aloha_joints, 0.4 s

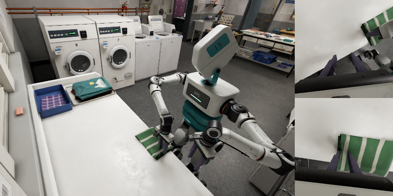R joints 97 -4 -106 77 -79 74 70, 433 88 876, -1 3 -100, 14 -99 -3, 34. L joints 86 71 -69 122 -83 99 38, 387 298 998, 9 -8 -99, -21 -98 6, 59. Torso joints 349. Base. Camera 867 590 1731, -41 -71 -57, -88 46 6
[1.496, 1.248, -1.198, 2.123, -1.451, 1.722, 0.672, 0.46, 1.684, -0.064, -1.844, 1.340, -1.377, 1.296, 1.224, 0.26, 0.349, 0.000, 0.000, 0.000]

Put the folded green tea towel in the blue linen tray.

[1.496, 1.248, -1.198, 2.123, -1.451, 1.722, 0.671, 0.46, 1.666, -0.067, -1.823, 1.334, -1.380, 1.253, 1.224, 0.26, 0.349, 0.000, 0.000, 0.000]
